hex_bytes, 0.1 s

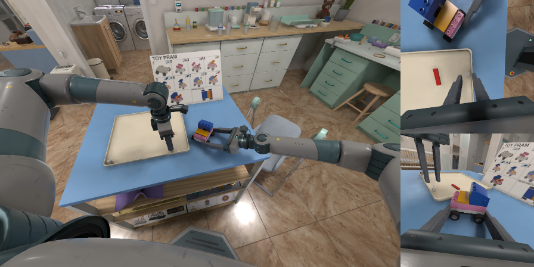R 42 558 463, -84 34 43, 45 0 89, 95. L -138 518 384, 0 100 0, 31 0 -95, 30. Base. Head 12 49. Camera 1378, 0 75 66, 100 0 0

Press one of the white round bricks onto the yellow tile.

800800800800800800560800800800800800800C4A800800800800800
